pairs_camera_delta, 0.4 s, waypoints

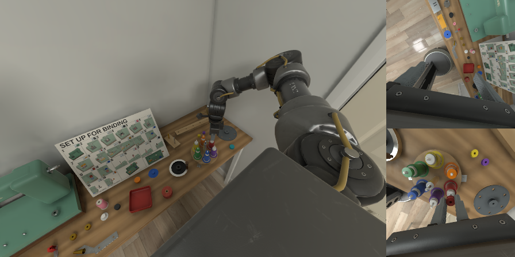R 111 45 812, 0 68 73, 12 -73 68, 19. L -425 179 193, 0 68 73, -1 -73 68, 110. Base. Camera 745, 0 -68 -73

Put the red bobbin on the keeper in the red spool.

R: position x=+0 y=+7 z=+8 rotation rx=+0.0 ry=+0.0 rz=+0.1 grip=-10 | L: position x=+0 y=+0 z=+0 | base forward=+0 left=+0 turn_left=+0.0
